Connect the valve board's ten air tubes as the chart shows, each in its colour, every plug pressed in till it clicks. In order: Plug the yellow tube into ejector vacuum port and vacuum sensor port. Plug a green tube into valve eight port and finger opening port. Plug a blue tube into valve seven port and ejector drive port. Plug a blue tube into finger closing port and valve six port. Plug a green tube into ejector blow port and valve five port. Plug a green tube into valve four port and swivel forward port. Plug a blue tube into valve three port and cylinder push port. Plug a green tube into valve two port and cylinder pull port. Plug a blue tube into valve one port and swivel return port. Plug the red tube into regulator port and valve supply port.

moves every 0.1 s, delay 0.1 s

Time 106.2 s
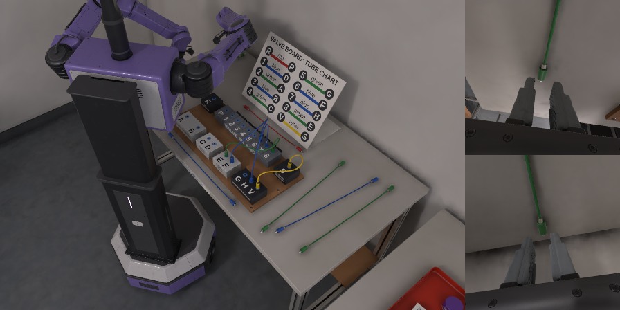C549 R507799672531592524440500580024e506718583 L424799612468592477558500419024e376699614

R499522500500499500500 L499522500
R499514500 L499515500
hold
R500503500
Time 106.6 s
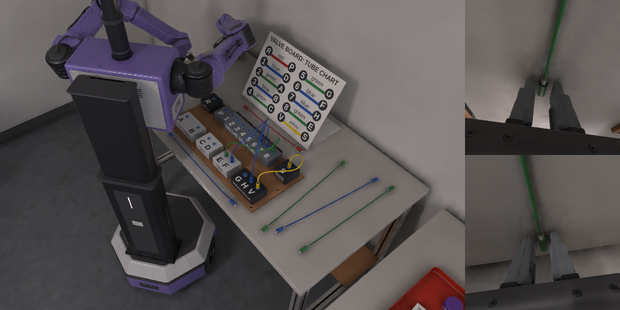C549 R507805673531592524440500580024e505722584 L424805613468592477558500418024e377702614

hold
hold
hold
hold
R500501500500500500477 L500501500500500500477
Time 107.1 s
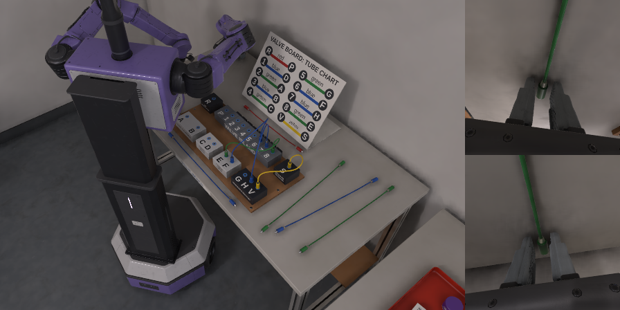C549 R507805673531592524439500580024e505722584 L424805613468592477558500418023e377702614

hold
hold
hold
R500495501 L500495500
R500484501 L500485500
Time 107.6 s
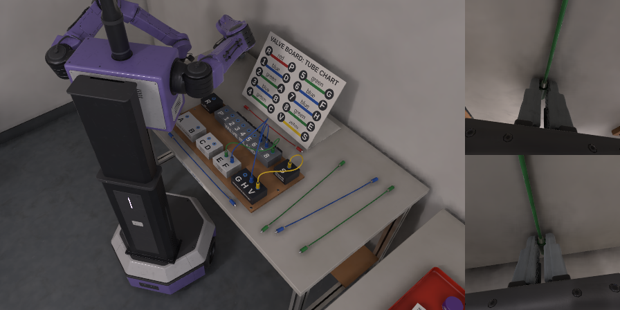C549 R507805672531592524439500580012e505722584 L424805612468592477558500418012e377702614

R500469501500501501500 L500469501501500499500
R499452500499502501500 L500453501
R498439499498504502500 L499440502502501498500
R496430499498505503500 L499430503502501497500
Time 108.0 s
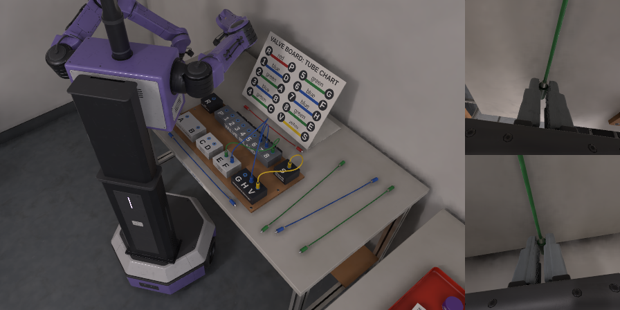C549 R507794673531592523440500580012e506715583 L424795613469593478558500418013e373695613

R495425499497507504500 L498425506502501497500e476453485
R494422500496509505500 L498422508503501496500
R492422500495511507500 L498422510504502494500
R489424500494514509500 L497425513505503492500
